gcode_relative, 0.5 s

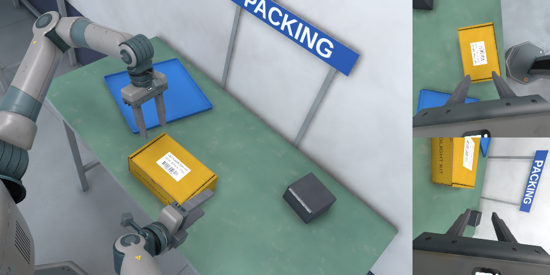R 576 75 994, 75 56 -35, 28 21 94, 64. L 474 353 991, 15 -21 -97, -82 -58 0, 64. Base. Camera 395 -357 1827, 22 60 -77, 97 -20 12

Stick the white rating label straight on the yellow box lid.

M2
